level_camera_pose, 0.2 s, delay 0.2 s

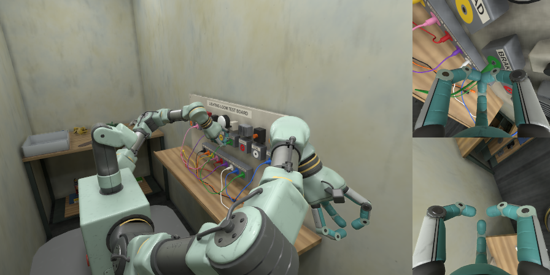R 295 356 409, 51 81 -30, -70 59 41, 22, tips 0 -19 133, 16 9 133, -16 10 132. L 80 401 1102, 55 78 29, 69 -63 36, 1, tips 0 7 130, 9 -3 133, -9 -3 133. Base. Camera 640, -1 31 95, 100 4 0
R574589352551581470430559541022t500500500i500500500m500500500 L520600525555578529569437536001t500500500i500500500m500500500 B500500500

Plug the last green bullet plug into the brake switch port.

L521600527555578529569437536000t500495497i488505491m513506490
